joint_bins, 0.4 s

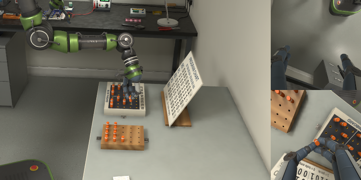R joints 13 9 80 -38 -74 -109, 522 -386 105, 0 -1 -100, -21 98 -1, 0, tips 0 -6 143, 12 13 147, -12 0 142. L joints 41 33 50 -27 -113 -45, 442 594 138, 0 0 -100, -100 0 0, 126, tips 0 75 145, 12 -74 147, -12 -74 147. Torso joints 845. Base. Camera -85 -1659 895, 39 79 -47, 91 -41 5

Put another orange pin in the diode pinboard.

123 132 114 125 133 138 0 128 128 128 128 127 127 128 128 128 128 128 129 128 128 128 255 128 128 128 128 128 128 128 128 128 128 128 128 128
